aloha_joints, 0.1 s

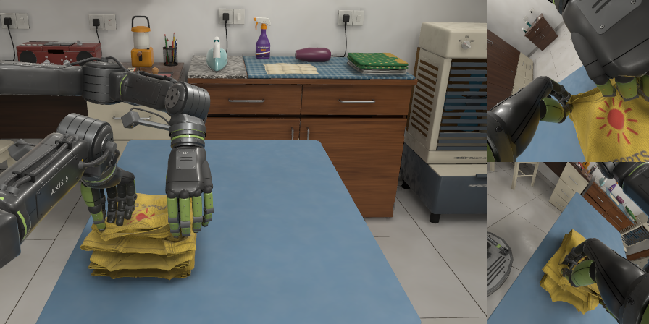R joints 76 34 -77 110 91 -62 -16, 393 1 89, -1 2 -100, 2 100 2, 1, tips 17 42 122, 21 59 125, 5 58 125, -12 53 122, -27 55 110. L joints 83 21 -82 73 105 -64 -41, 529 -9 88, 0 0 -100, -4 100 0, 0, tips 16 -48 121, 22 -60 126, 4 -58 125, -12 -53 122, -28 -55 109. Torso joints 328. Base. Camera 596 -773 517, 5 93 -37, 100 -5 2
[1.440, 0.362, -1.423, 1.280, 1.829, -1.120, -0.713, 0.00, 0.016, -0.048, 0.121, 0.022, -0.060, 0.126, 0.004, -0.058, 0.125, -0.012, -0.053, 0.122, -0.028, -0.055, 0.109, 1.323, 0.594, -1.345, 1.924, 1.590, -1.080, -0.286, 0.01, 0.017, 0.042, 0.122, 0.021, 0.059, 0.125, 0.005, 0.058, 0.125, -0.012, 0.053, 0.122, -0.027, 0.055, 0.110, 0.328, 0.000, 0.000, 0.000]

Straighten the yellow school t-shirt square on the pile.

[1.437, 0.350, -1.425, 1.274, 1.823, -1.114, -0.708, 0.00, 0.019, -0.069, 0.110, 0.020, -0.041, 0.118, 0.004, -0.050, 0.121, -0.012, -0.053, 0.122, -0.028, -0.055, 0.109, 1.317, 0.608, -1.343, 1.930, 1.592, -1.080, -0.296, 0.00, 0.019, 0.067, 0.109, 0.020, 0.042, 0.118, 0.005, 0.050, 0.121, -0.012, 0.053, 0.121, -0.027, 0.055, 0.110, 0.328, 0.000, 0.000, 0.000]
